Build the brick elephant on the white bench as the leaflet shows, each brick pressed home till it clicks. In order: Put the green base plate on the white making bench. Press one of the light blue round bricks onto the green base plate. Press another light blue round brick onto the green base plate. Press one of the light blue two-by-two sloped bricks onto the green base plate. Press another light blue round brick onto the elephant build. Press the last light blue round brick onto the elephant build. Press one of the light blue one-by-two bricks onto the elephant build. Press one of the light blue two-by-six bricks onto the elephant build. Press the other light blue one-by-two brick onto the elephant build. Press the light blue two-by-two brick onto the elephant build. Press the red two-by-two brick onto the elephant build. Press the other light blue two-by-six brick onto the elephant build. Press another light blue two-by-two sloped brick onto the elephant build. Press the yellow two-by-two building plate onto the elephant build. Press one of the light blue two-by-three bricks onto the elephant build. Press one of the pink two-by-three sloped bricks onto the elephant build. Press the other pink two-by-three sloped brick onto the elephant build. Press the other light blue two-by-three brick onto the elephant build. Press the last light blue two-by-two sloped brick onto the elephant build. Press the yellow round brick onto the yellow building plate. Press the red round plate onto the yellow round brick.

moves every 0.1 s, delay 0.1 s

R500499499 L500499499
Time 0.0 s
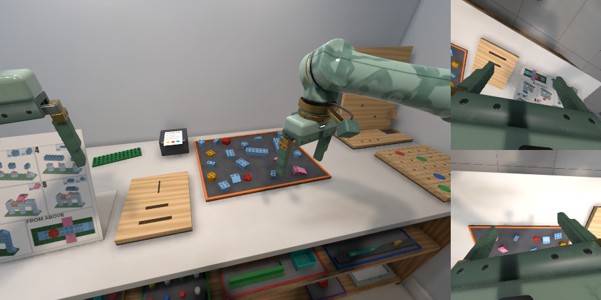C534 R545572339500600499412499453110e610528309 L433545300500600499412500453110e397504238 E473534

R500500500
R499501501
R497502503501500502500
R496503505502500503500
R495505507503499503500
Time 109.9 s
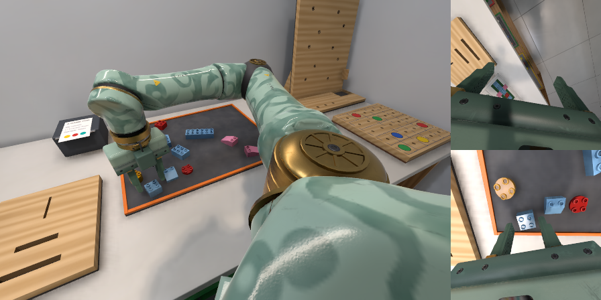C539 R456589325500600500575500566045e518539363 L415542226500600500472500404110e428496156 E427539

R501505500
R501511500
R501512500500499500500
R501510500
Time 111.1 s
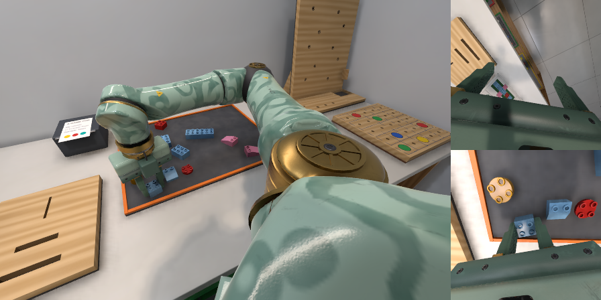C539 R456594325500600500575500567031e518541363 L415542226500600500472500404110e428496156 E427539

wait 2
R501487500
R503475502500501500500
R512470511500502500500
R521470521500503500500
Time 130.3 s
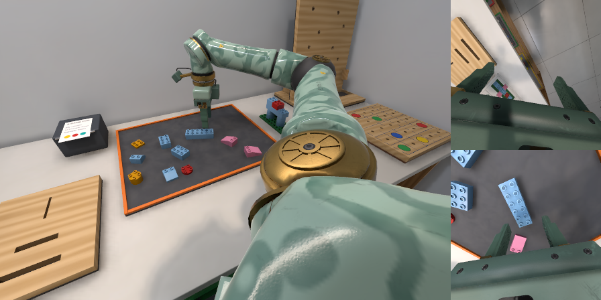C539 R482584387501600499502501600058e549537360 L415542226500600500472500404110e428496156 E427539

R493507496500494501500
hold
R500499500
hold
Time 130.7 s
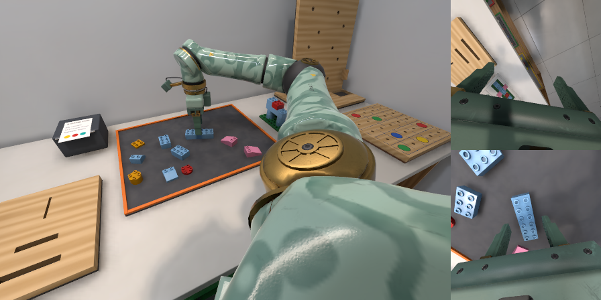C539 R477588385500600500491500600058e546538361 L415542226500600500472500404110e428496156 E427539

R501501500
R501506500
R501512500
R501514500
R501512500
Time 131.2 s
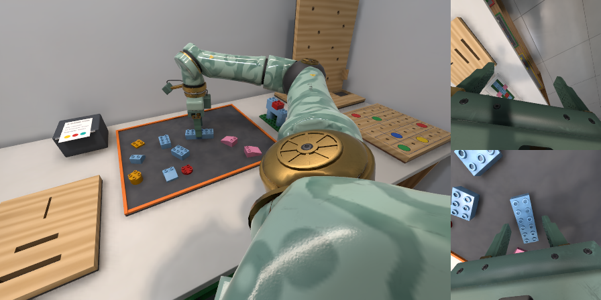C539 R478591385500600500491500600058e546538361 L414542226500600500472500404110e428496156 E427539

R501508500
R500504500
hold
hold
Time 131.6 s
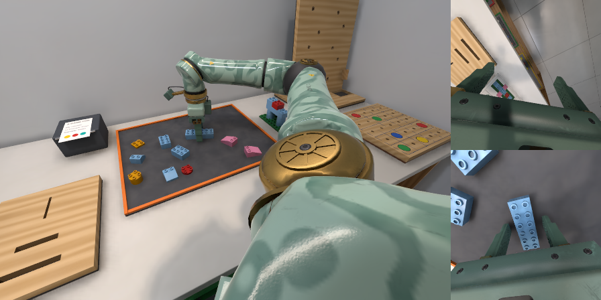C539 R478595385500600500492500600058e546539361 L415542226500600500472500404110e428496156 E427539

R501499499500500500460
R501499499500500500460
R501499500500500500462
hold
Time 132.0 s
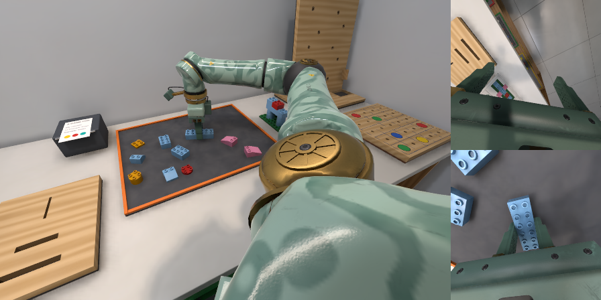C539 R478595385500600500491500600031e546539361 L415542226500600500472500404110e428496156 E427539

hold
hold
R500487500
R503474500500502500500
R514467501500511500500
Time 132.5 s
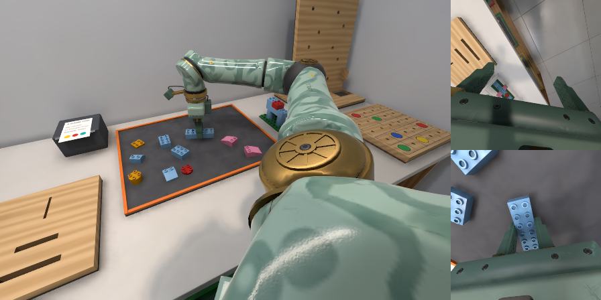C539 R478593385500600500491500600031e546538361 L415542226500600500472500404110e428496156 E427539

R527466503500519500500e519495494
R539471505500521500500e527494490
R547478506500520500500e533492486
R551481507500520500500
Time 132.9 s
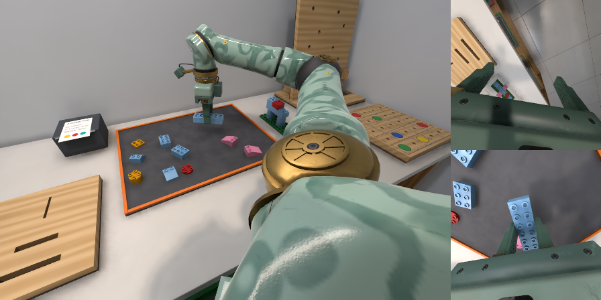C539 R488579387500600500515500599031e554536358 L415542226500600500472500404110e428496156 E427539

R552483507499521500500
R552484507499521499500
R552484507500520499500e527492480
R553486507500520499500e526495479
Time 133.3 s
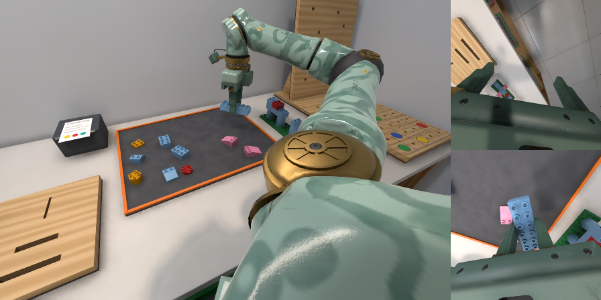C539 R511572390499600500544501590031e569531350 L415542226500600500472500404110e428496156 E427539

R553490507500521500500
R553496508500521500500
R554500508500520499500
R552504507500520499500e517502482
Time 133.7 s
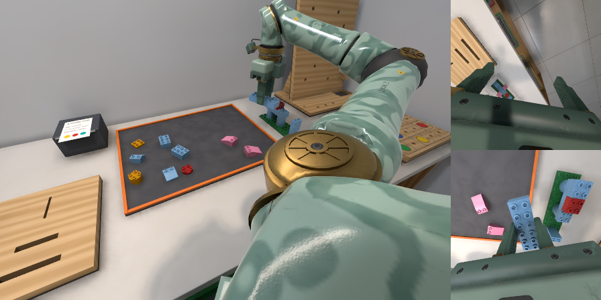C539 R534567394499600500570501571031e580529341 L415542226500600500472500404110e428496156 E427539

R548506506501519499500e514506485
R535510505501516500500
R521512503500512500500
R509508501500506499500
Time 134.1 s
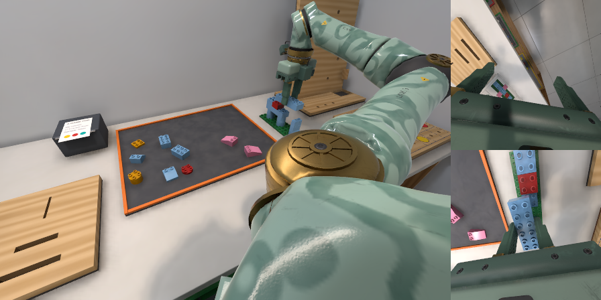C539 R553570397499600500587501549031e586531334 L415542226500600500472500404110e428496156 E427539

hold
R500500500500500500500
hold
hold
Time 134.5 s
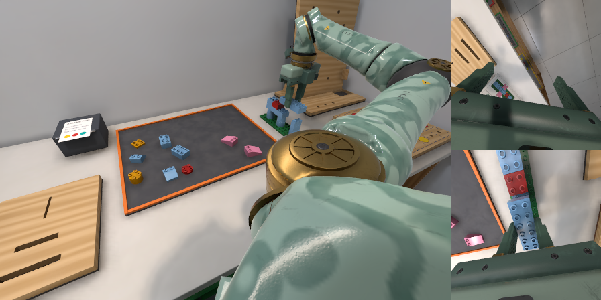C539 R556572397500600500590500544031e587532334 L415542226500600500472500404110e428496156 E427539

R500503499
R500507499
R500510500
R500511500
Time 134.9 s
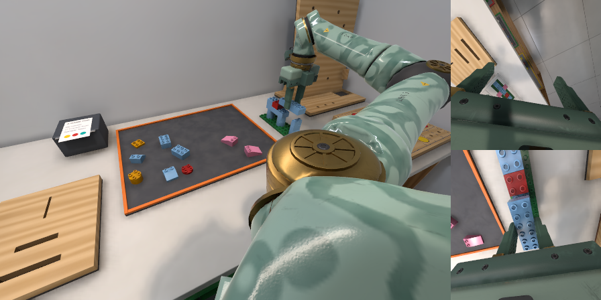C539 R555574397500600500590500544031e587533333 L415542226500600500472500404110e428496156 E427539

R500510501
R500508501
R500505501
R500503500
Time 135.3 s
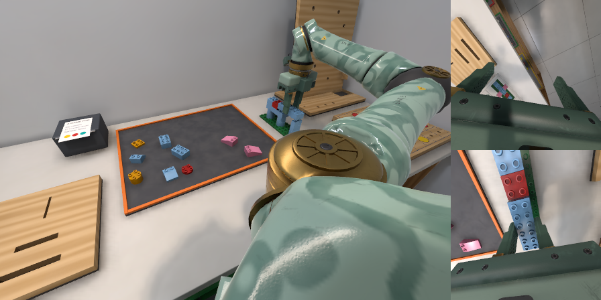C539 R555579398500600500590500544031e587535334 L415542226500600500472500404110e428496156 E427539

hold
R501500498
R502500499
R502501501
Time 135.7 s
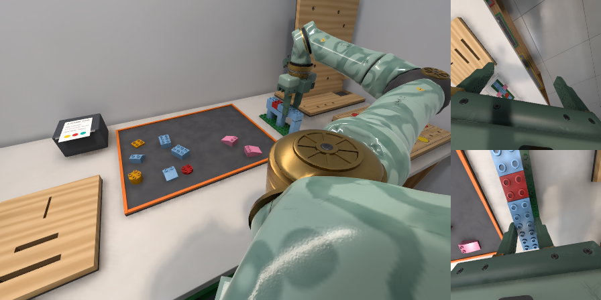C539 R555579398500600500590500544031e587536333 L415542226500600500472500404110e428496156 E427539

R500501502
R498501502
R498501500
R499501498
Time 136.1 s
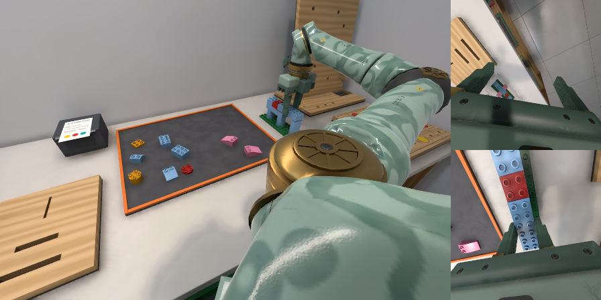C539 R555579398500600500590500544031e587535334 L415542226500600500472500404110e428496156 E427539

R500502498
R501504499
R501509500
R501513500e501510500
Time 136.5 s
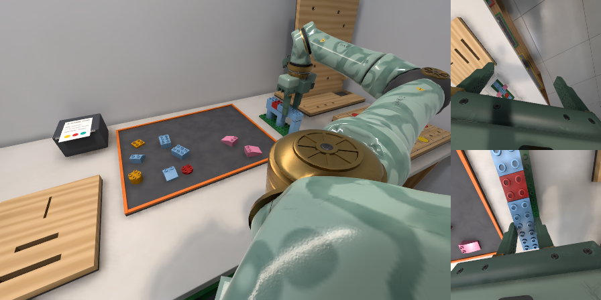C539 R555580398500600500590500544031e587536334 L415542226500600500472500404110e428496156 E427539

R501512500
R501510500
R501505500
R501501500
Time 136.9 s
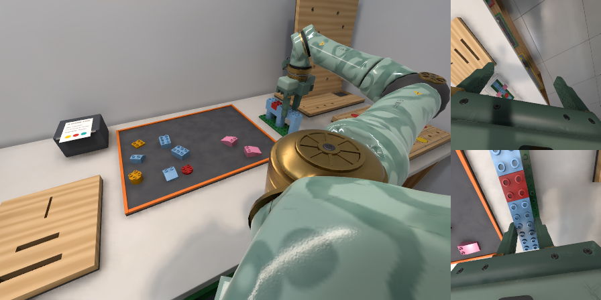C539 R555581398500600501590500544031e587538334 L414542226500600500472500404110e428497156 E427539

R501500500
hold
hold
R500500500499501500527
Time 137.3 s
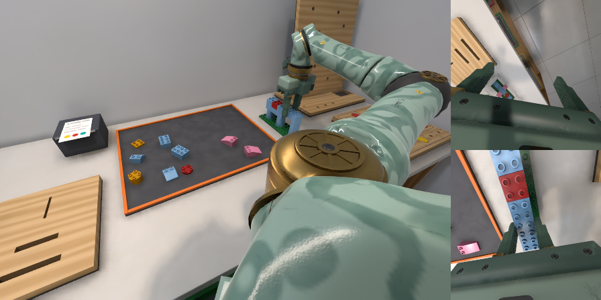C539 R555581398500600501590500544031e587537333 L415542226500600500472500404110e428496156 E427539

hold
R501500500500500499500
hold
R500497499500500500500
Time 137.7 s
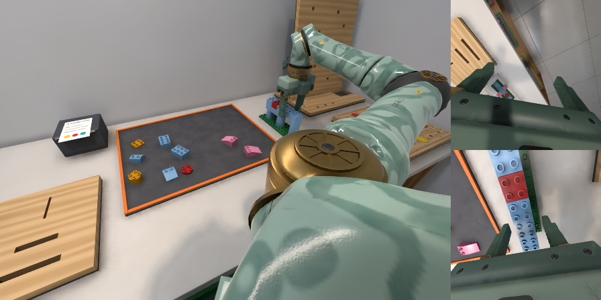C539 R555581398500600500590500544058e587537334 L415542226500600500472500404110e428496156 E427539

R500487499
R498477499
R486472495500503500500e495488504
R472473490500505500500e493492507
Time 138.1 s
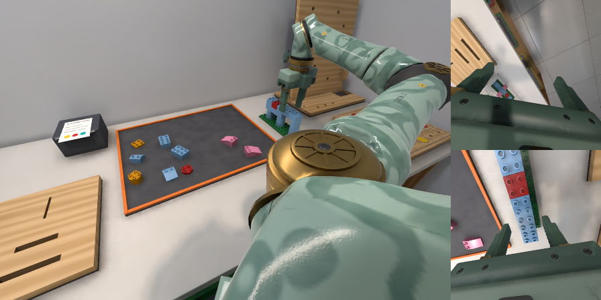C539 R554574397500600500590500543058e587533334 L415542226500600500472500404110e428496156 E427539

R460483486500506500500
R453494483500506500500
R449500482500506501500
R449502482500505501497e483510519
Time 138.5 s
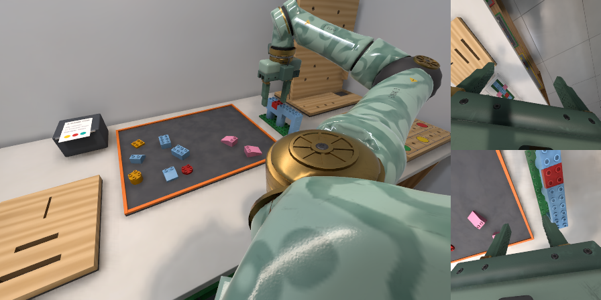C539 R536568391501600501594499535058e583532338 L415542226500600500472500404110e428496156 E427539

R449503482499505501500e480512521
R449505482499505501500e476510522
R449506482500506501500e474508521
R450506482500506501500e471508521
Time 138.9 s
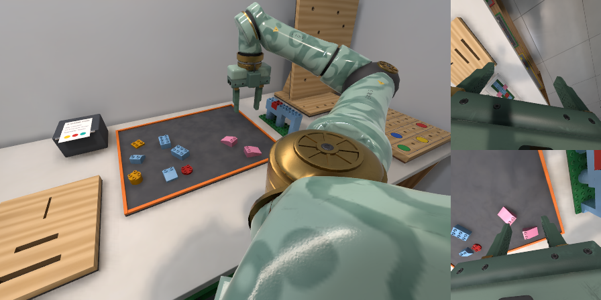C539 R513570383500600500596500527055e574536346 L414542226500600500472500404110e428496156 E427539

R450507482500505501500e467507521
R449507482500505501500e465505520
R450508482499505501500e464503518
R451508482500505501500e462502517
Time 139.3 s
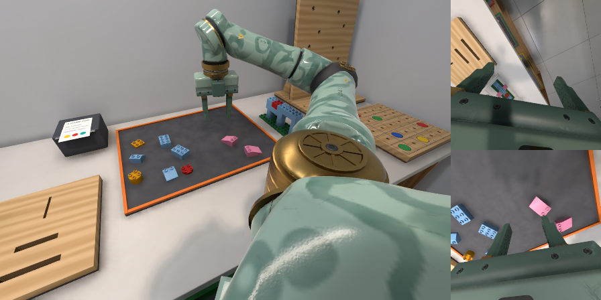C539 R491573375500600500598500519055e560539355 L415542226500600500472500404110e428496156 E427539

R450509482500506501500
R450510482500506501500
R450511482500505501500
R451511483500505501500
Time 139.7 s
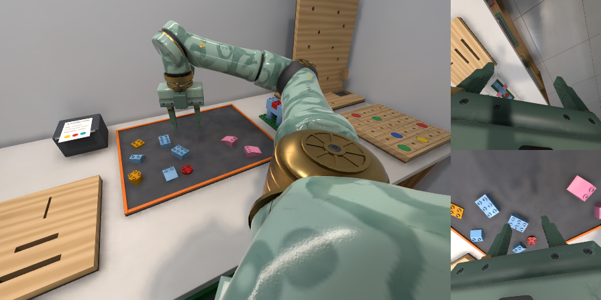C539 R469577366501600500599499510055e542539362 L415542226500600500472500404110e428496156 E427539

R451511483499505501500
R451512483499505501500
R453513483500505501500
R457513485501505501500
